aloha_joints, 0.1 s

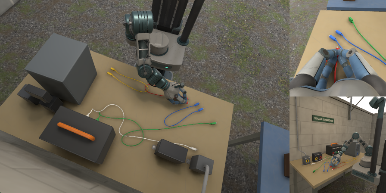R joints 81 -106 40 111 -47 -3 85, 394 251 43, 3 82 -57, 69 -44 -58, 4, tips 0 -9 160, 10 0 160, 0 14 156, -14 0 156. Torso joints 537. Base. Camera 858 53 922, -43 -4 -90, -27 96 9
[1.412, -1.854, 0.699, 1.935, -0.812, -0.054, 1.475, 0.02, 0.000, -0.009, 0.160, 0.010, 0.000, 0.160, 0.000, 0.014, 0.156, -0.014, 0.000, 0.156, 0.537, 0.000, 0.000, 0.000]

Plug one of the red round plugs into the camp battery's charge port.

[1.407, -1.849, 0.645, 1.944, -0.812, -0.023, 1.508, 0.00, 0.000, 0.004, 0.153, -0.009, 0.000, 0.150, 0.000, 0.004, 0.151, -0.004, 0.000, 0.151, 0.537, 0.000, 0.000, 0.000]
